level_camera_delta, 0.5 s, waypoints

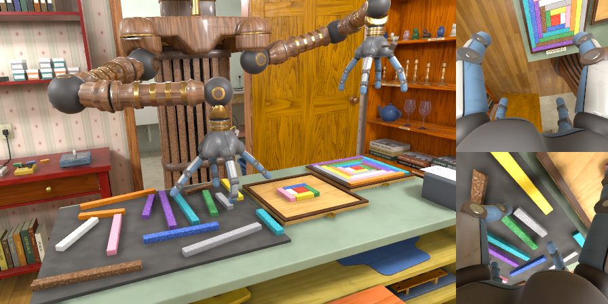R -29 365 882, 0 100 0, 36 0 -93, 113, tips 0 -66 179, 146 0 157, 0 66 179, -146 0 157. L 533 121 1233, 0 100 0, -59 0 -81, 195, tips 0 110 179, 110 0 179, 0 -110 179, -110 0 179. Camera 418, -1 27 96, 100 4 0

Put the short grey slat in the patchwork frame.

R500526500500499500501t500500500i499500500m500500500r500500500 L500500500
